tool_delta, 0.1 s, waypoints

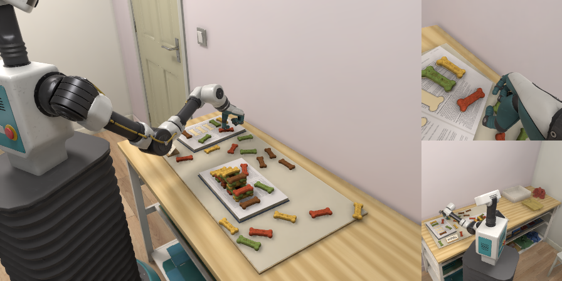R 63 682 1259, 0 100 0, 83 0 56, 16, tips 17 25 107, 17 68 108, 7 44 74, -10 39 64, -22 40 58. Base. Camera 734, -2 51 86, 100 5 0

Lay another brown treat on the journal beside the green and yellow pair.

R391509501500500500499t501500500i501500500m500500500r500501501l501499502 B501501500
